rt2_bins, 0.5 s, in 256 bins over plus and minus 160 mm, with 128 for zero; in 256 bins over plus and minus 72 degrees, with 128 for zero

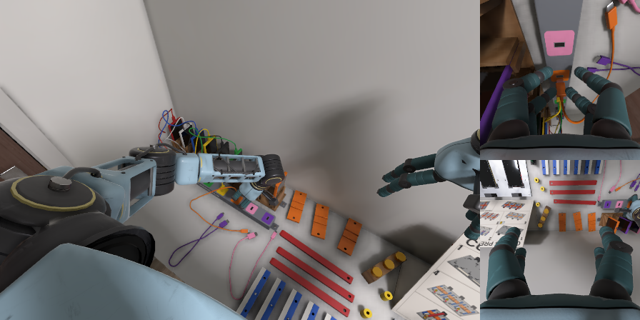R 453 -110 427, 0 0 -100, 0 100 0, 112, tips 19 -66 131, 19 66 131, -19 66 131, -19 -66 131. L 453 270 67, -8 37 -93, -100 1 9, 30, tips 19 28 131, 19 -18 131, -19 -12 131, -19 16 132. Base. Camera 118 43 772, 52 36 -78, 57 -82 0

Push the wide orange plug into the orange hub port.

0 128 128 128 128 128 128 0 128 128 128 128 128 128 128 128 128 128 128 128 128 126 127 128 128 128 187 128 128 128 128 128 128 128 128 128 128 128 128 128 128 128
